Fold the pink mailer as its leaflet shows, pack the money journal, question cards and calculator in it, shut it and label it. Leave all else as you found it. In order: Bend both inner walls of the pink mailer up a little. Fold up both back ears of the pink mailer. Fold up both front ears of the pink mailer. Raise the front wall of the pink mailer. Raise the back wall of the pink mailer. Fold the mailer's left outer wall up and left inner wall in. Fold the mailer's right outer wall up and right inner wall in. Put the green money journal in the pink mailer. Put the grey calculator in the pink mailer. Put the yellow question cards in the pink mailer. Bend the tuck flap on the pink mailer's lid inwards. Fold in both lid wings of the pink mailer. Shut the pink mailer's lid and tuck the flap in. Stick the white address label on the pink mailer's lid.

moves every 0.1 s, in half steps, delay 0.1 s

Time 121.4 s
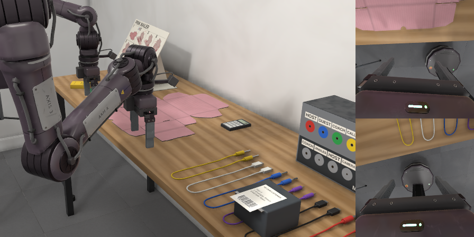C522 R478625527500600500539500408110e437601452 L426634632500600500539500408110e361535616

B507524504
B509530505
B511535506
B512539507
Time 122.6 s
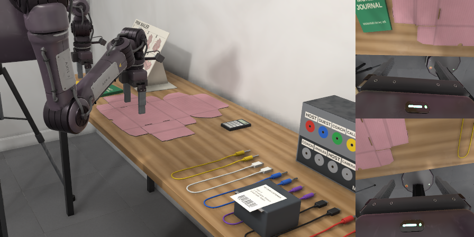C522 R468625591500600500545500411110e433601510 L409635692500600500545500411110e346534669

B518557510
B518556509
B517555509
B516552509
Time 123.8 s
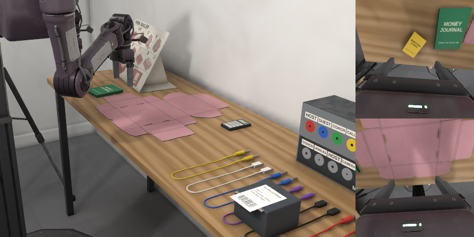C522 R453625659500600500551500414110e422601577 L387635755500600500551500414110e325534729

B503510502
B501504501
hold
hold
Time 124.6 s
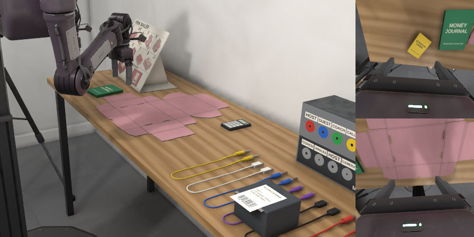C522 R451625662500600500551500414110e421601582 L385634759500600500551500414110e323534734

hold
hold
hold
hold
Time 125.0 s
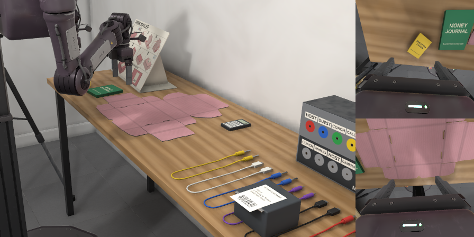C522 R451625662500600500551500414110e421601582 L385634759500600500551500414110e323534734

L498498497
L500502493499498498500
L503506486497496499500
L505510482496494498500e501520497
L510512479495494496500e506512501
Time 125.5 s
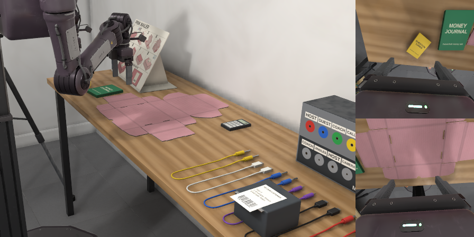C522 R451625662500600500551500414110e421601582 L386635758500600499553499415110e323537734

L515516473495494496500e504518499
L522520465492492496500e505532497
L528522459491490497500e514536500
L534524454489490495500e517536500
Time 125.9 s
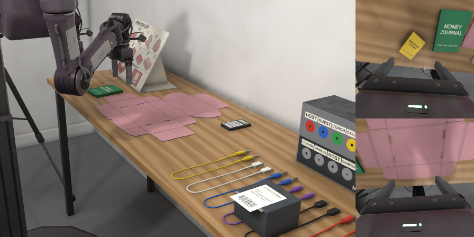C522 R451625662500600500551500414110e421601582 L389640752503600494557493418110e324540734

L542524452489492495500e520536501
L547524445489494495500e528538502
L557520441489496495500e534538503
L562518438489496495500e539536504
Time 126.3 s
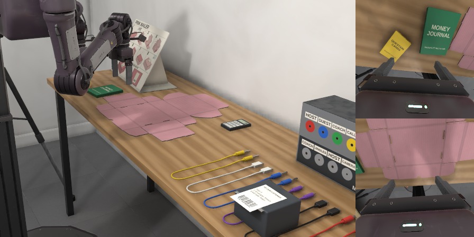C522 R451625662500600500551500414110e421601582 L398645742507599486562485423110e328548734

L566514437491498497500e546530507
L568510436492502498500e555526509
L567506439493504497500e560520510
L565502443496504498500e563514510
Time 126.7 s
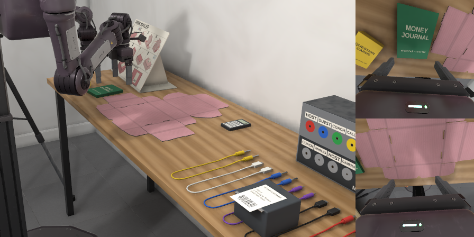C522 R451625662500600500551500414110e422601582 L412649728509597479562478425110e338554735

L563496447498506501500e566508511
L559492452501506502500e570502510
L553490461504508502500e567492509
L547490470506508501500e565486509
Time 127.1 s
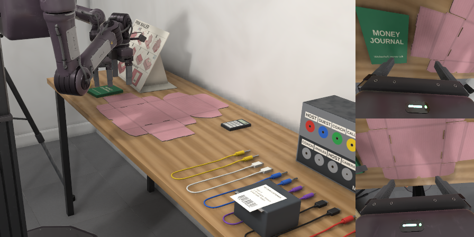C522 R451625662500600500551500414110e422601582 L425649718508597476559476423110e352556737

L543488478508508502500e563482507
L537486487511508502500e559478505
L531484496512506504500e554474504
L524486500512504504500e551470504
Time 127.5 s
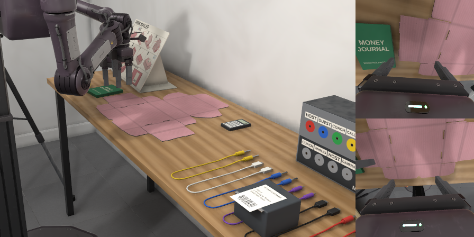C522 R451625662500600500551500414110e422601582 L436647712505598482554482418110e366552739

L521486502511504502500e543474502
L519486506511504502500e536478499
L514488510511504502500e529478500
L511488509510504500500e526480499
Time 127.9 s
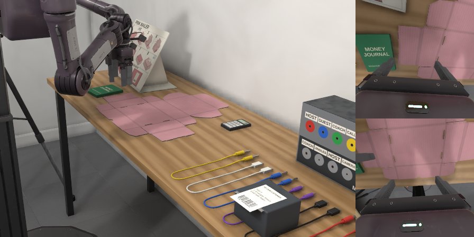C522 R451625662500600500551500414110e422601582 L441644714503600491552491415110e375546739

L507490507507502500500e519484499
L504494502506500501500e512490499
L502496499
hold
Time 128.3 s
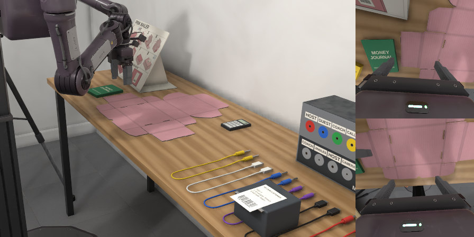C522 R451625662500600500551500414110e422601582 L443642716502600496551496414110e378542739

hold
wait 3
L497498495
hold
hold
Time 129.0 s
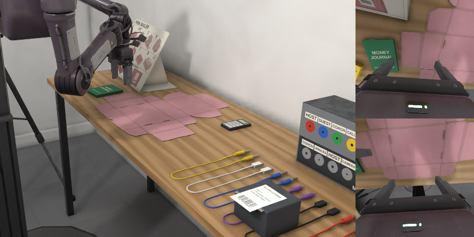C522 R451625662500600500551500414110e422601582 L443642715502600497551496414110e379542739

hold
R502498499
R506498505503500493500
R517496517507498485500
R530492530511494478500
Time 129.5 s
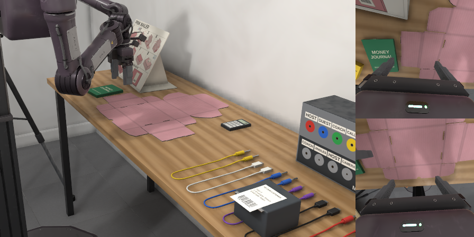C522 R452625663502600501551499414110e422601582 L443642715502600497551496414110e379542739

R540488543516492470500e544494501
R545484554521490464500e556490500
R546480563527488462500e570484495
R542480568530482462500e582476492
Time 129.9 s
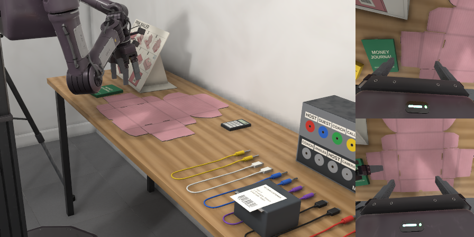C522 R460622673523596512556497417110e433599582 L443642715502600497551496414110e379542739

R535484568531476467500e591468491
R528494561529472472500e595460486
R522508546527470479500e597450482
R519526524519468489500e596440477
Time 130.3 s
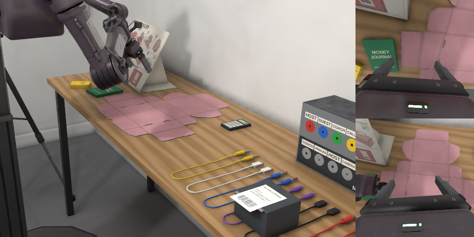C522 R469620688543582537568498427110e452592579 L443642715502600497551496414110e379542739

R521544495510470500500e589430475
R530558462498476511500e582424470
R542568427488484518500e574420466
R553568398480492524500e566416462
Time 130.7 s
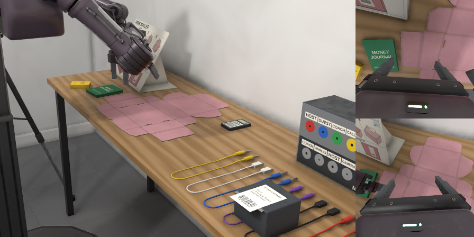C522 R474629688535578552582502442110e472577573 L443642715502600497551496414110e378542739

R562560372472504529500e553418461
R565546355468516532500e542420462
R562532347467524530500e533422463
R556518349469530529500e525428466
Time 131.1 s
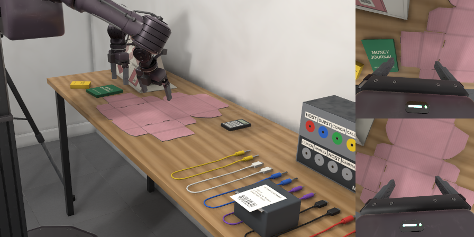C522 R485641666520590539581507442110e484560564 L443642715502600497551496414110e378542739

R547504361469532526500e517440469
R535494378473532524500e510454476
R524490401478528518500e506462481
R515490424485524513500e504472488
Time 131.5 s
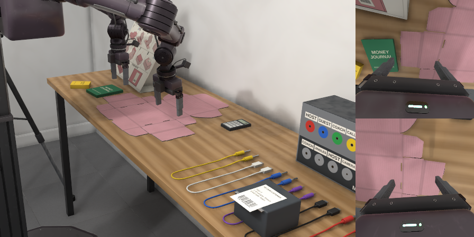C522 R497644632504599512562507422110e487546555 L443642715502600497551496414110e378542739

R506490449490516510500e502484492
R502494474493508505500e502494503
hold
hold
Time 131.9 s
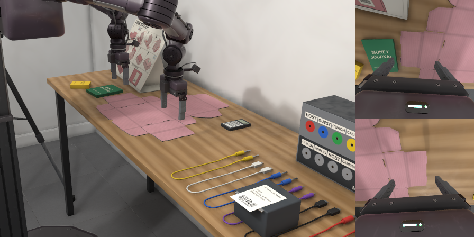C522 R499642620498600504551504414110e487542552 L443642715502600497551497414110e378542739

hold
hold
hold
R496498498
hold
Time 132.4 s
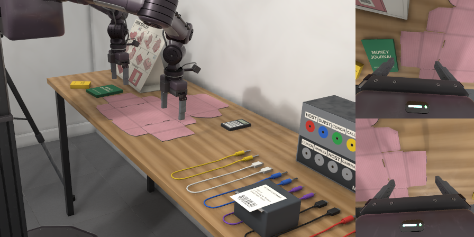C522 R500642620498600503550504414110e488542552 L443642715502600497551496414110e378542739

hold
hold
R497526499 L499526498
R497550499 L500550500
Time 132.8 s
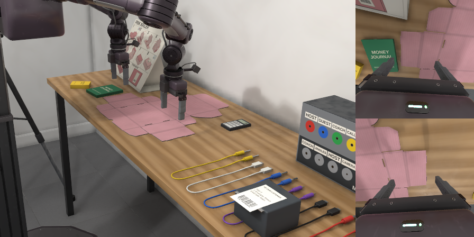C522 R499642620498600503550504414110e487542552 L443642715502600497551496414110e378542739

R499540498 L500538500
L500512500
hold
hold
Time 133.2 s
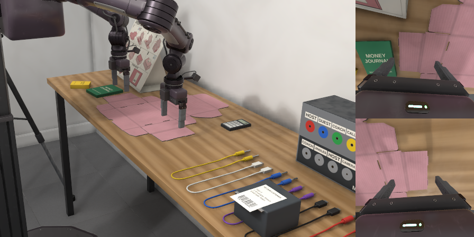C522 R499650620498600503551504414110e487545554 L444650715502600497551496414110e380546738

hold
L497498499
R499508503 L500508500499500498500
R499522506502498499500 L500522500
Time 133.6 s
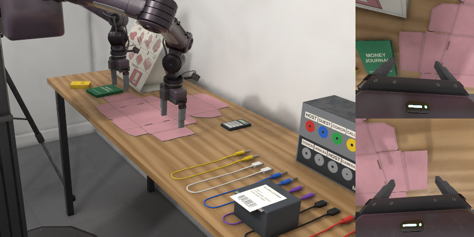C522 R499650620498600503550504414110e487545554 L444650715502600497551496414110e380546738

R497536507 L498536501
R496544505 L500544500
R498542504 L500542500
R497534502 L499534498e515512490
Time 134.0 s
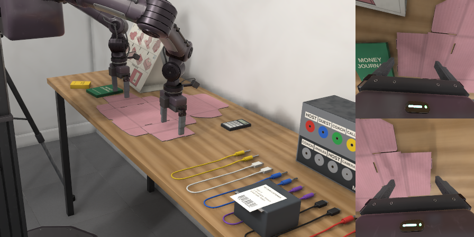C522 R499658622498600504551504414110e487549557 L444658715502600496551496414110e381549737

R497520499 L499520498
hold
hold
hold
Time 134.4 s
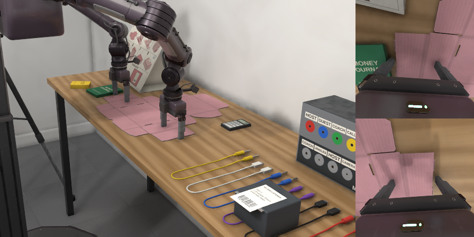C522 R499661622499600504551504414110e486551559 L444661716502600497551496414110e383551735

Le510492500
Le520480501
L499502498e520474501
Le523474498
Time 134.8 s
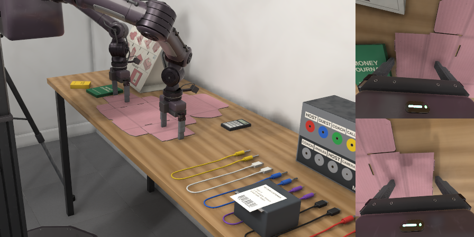C522 R499662622499600503551503414110e486551559 L444662716502600497551497414110e385549735

R497502499 Le520478498
R493500507 L503500491
R489498515 L507498485
R488498518 L507498483
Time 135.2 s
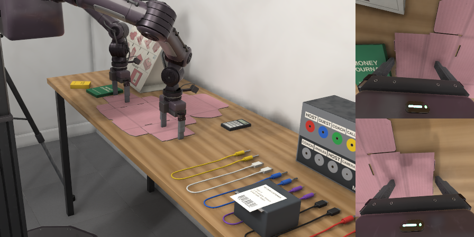C522 R499662623499600503551503414110e486551559 L444662715502600497551497414110e388544735

R491498511 L504498488
R491492511503500501500 L504490488
R491484511500500500500 L505482487499500498500
R490472514499500498500e506486513 L507474485502500499500
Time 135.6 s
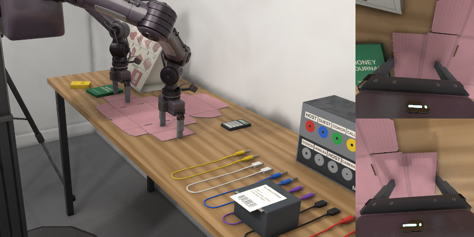C522 R498661623499600502551502414110e487552560 L445661714501600498551498414110e389544735

R487468516496498498500 L507470483504502502500
R485470520487498492500 L511470478514502510500e548488479
R484478523475500485500 L515476475525500515500e575492460
R484484526470500482500 L516484474531500517500
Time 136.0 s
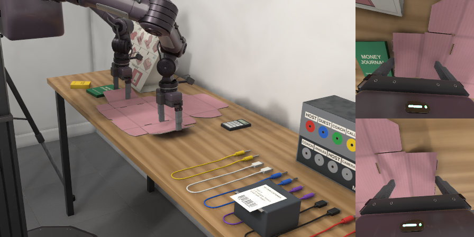C522 R497656625504600494551493414110e488549565 L445656713496600506551507414110e394541733

R482490527468498481500e488502620 L515490473534500521500
R482496527466498479500e477496635 L513496474534502521500e594516408
R485498525472498480500e469498616 L513500476527502515500e578510412
R492500513497498495500 L506502488506502501500e522496475
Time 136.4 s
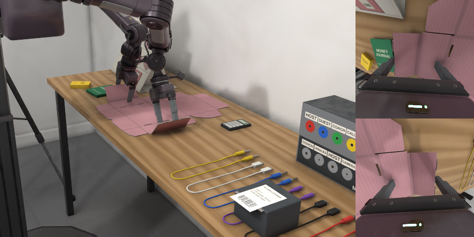C522 R495653628521591463546458422110e486549591 L447653709478591536546542422110e413543717

R500502500521498512500 L499502498481502486500e471482542
R504504492530500518500 L495504506470500482500
R504504492532500519500 L496504505468500481500e430492571
R504506492531498517500 L495506506470500482500e424506562
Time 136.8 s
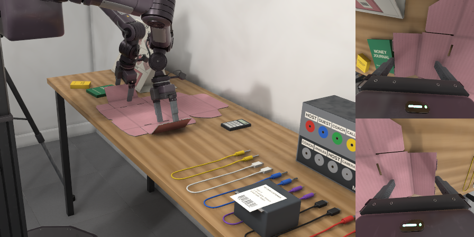C522 R496653627516595473548469418110e487547587 L447653710484595526548531418110e412540720

R504508492530498518500 L493510507470500482500e423510553
R506508491530500518500 L491510508470502482500e429504544
R506504491527500515500 L494504509474500484500
R509482496516500509500 L502482511483500490500
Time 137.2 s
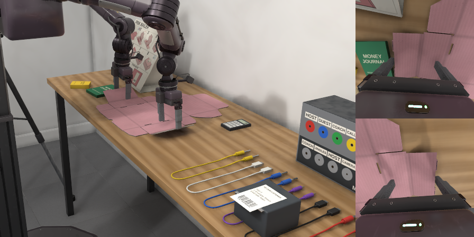C522 R498655625503600494551493414110e489545569 L445655713497600506550507414110e395541733

R517464507508500504460 L515466511492500496460
R534468535504500502460 L546470514496500498460
R548484559504500502460 L576482515496500498460
R555494576504500502460e501502582 L594494513496500498500
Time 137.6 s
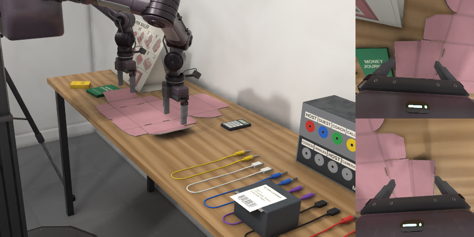C522 R503650630500600501551501414101e490543565 L453650716501600499550499414110e392539735

R552502576504500502463e495506588 L590502511496500498500
R540510562504500502500e490514580 L572510506498500497460
R527518542e485518566 L548518503498500497467
R511524519503500501500 L523524501
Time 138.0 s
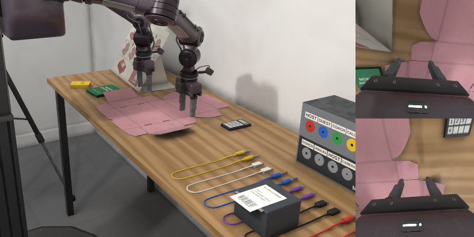C522 R514652645498600503551504414056e489545581 L471652718502600496550496414070e405541726

R501526504 L506524498
R496516498 L499516498
hold
R499498498
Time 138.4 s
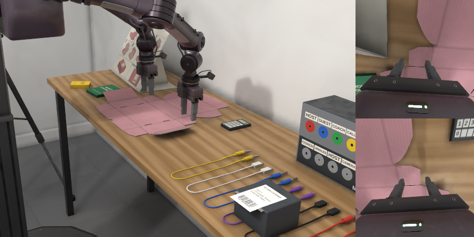C522 R515656647497600504551505414056e487548586 L473656718502600496550495414056e408545722

hold
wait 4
L494498499
hold
hold
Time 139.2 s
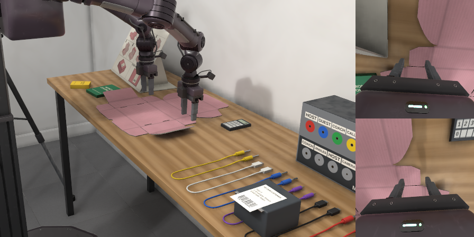C522 R515656647497600505551505414056e487548586 L473656718502600496550495414056e408545722

R497502499 L497500499
R494516502 L501514497
R491528504 L501530494499498498500
R490528507 L502530492
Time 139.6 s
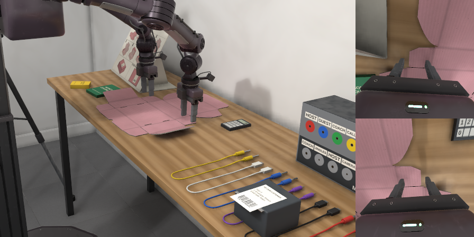C522 R515659647497600505551505414056e487549587 L473658718503600496551495414056e409546721

R490520507 L504518488
R489508512 L506506484
R485502517 L508502480
R487496514 L507494483
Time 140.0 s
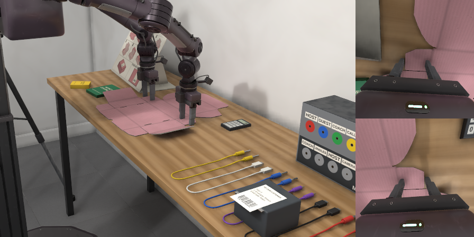C522 R513662649498600504551505414057e485552591 L474662716503600496551495414057e410549718

R491486508 L504484488e511488498
R491472511 L505470487
R487460514503500501500 L505460482
R482452523 L509454474
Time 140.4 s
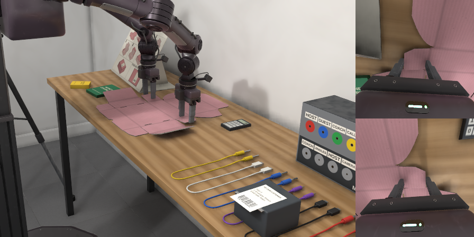C522 R513659650498600503551504414058e485550591 L475659716502600497551496414058e411547719

R476450529 L515452465
R471454539 L521454456
R469462546505500504472e498484528 L525462451496502498472
R469472546510500508500 L524474454491502494500
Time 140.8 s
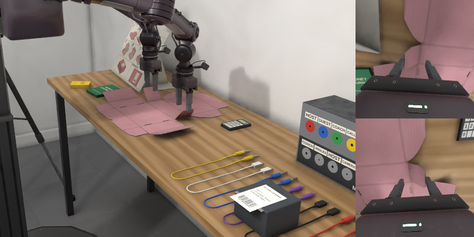C522 R510649654499600503551503414058e487546590 L477649711503600497551496414058e411542720

R471486542517498510500 L522486458483500490500
R467502544529498517500 L524500454469500483500
R465516551539500524500 L529514446460502477500
R467536547543500526500 L528534449459500475500
